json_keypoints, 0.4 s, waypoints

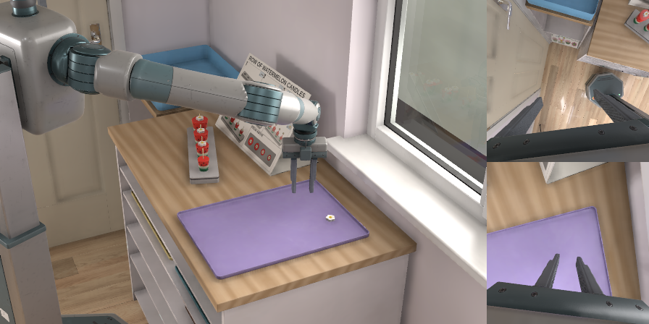R 590 -512 73, 0 1 -100, 70 -71 -1, 42. L 384 545 435, 0 0 -100, 0 -100 0, 128. Base. Camera -868 -1659 1238, 63 60 -50, 69 -73 -1
{"right": {"points": [590.4, -513.6, 192.9, 568.7, -490.2, 73.2, 612.2, -534.3, 72.7]}, "left": {"points": [384.7, 545.0, 555.3, 384.5, 470.9, 435.4, 384.4, 618.9, 435.2]}, "base": [0.0, 0.0, 0.000]}

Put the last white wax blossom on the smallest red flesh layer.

{"right": {"points": [592.7, -616.2, 168.9, 570.1, -594.9, 48.9, 616.2, -636.3, 48.9]}, "left": {"points": [384.7, 544.6, 555.4, 384.4, 470.6, 435.4, 384.4, 618.6, 435.4]}, "base": [0.0, 0.2, 0.000]}
